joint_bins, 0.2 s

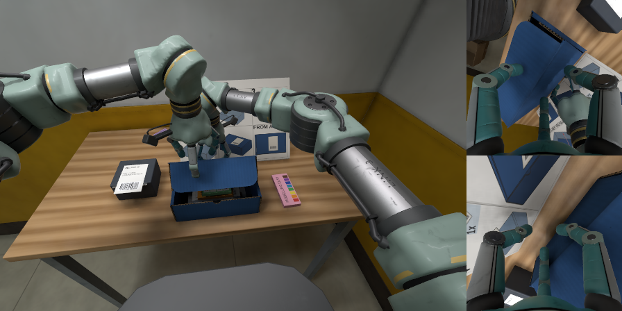R joints 93 3 -99 56 -118 97 24, 628 -3 853, 11 -1 -99, -99 0 -11, 45, tips 0 -31 147, 27 15 147, -25 15 146. L joints 101 19 -86 97 -124 116 100, 500 39 968, 10 0 -99, 49 87 5, 74, tips 0 44 147, 41 -22 146, -39 -22 147. Torso joints 279. Base. Camera 110 -9 1321, 74 -9 -67, -12 -99 0

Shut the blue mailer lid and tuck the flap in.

128 128 128 128 128 128 128 83 128 128 128 128 128 128 127 128 128 122 130 125 140 115 121 141 131 128 128 128 128 127 128 128 128 128 128 128 128 128
